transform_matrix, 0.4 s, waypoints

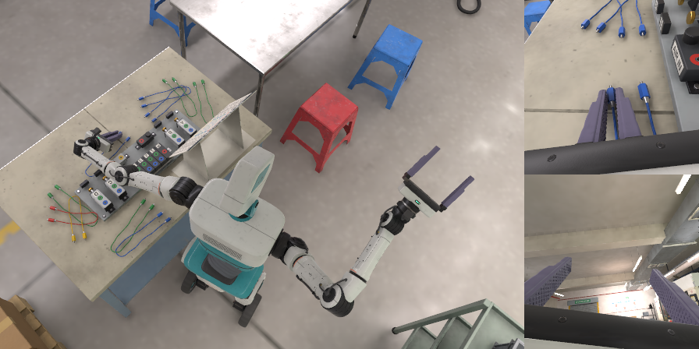R 382 -535 861, 74 -25 62, -13 -96 -23, 128. L 269 795 17, 79 -5 -61, -6 -100 0, 14. Base. Camera -487 -209 1995, 43 12 -90, 47 -87 10
right matrix: -0.661 -0.132 0.738 0.382 -0.091 -0.963 -0.253 -0.535 0.745 -0.234 0.625 0.861; gripper: 0.128
left matrix: 0.613 -0.064 0.787 0.269 -0.039 -0.998 -0.051 0.795 0.789 0.000 -0.614 0.017; gripper: 0.014
base: 0.000 0.000 0.000

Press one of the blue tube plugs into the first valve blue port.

left matrix: 0.602 -0.141 0.786 0.269 -0.152 -0.987 -0.061 0.794 0.784 -0.083 -0.616 0.049; gripper: 0.000
